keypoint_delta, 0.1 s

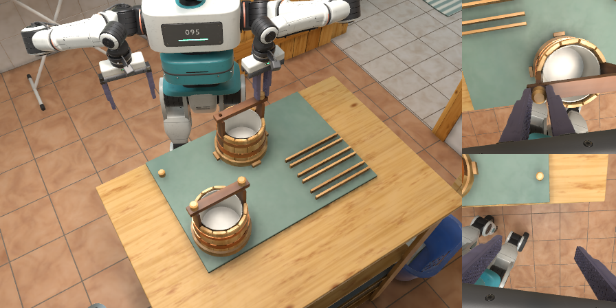R -343 1018 958, 0 100 0, -94 0 -34, 122. L 78 1035 991, 0 100 0, -86 0 -51, 24. Base. Camera 1282, -2 81 58, 100 2 0

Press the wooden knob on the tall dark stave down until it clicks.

R503500494463500486538500513 L500501500509500505491500495
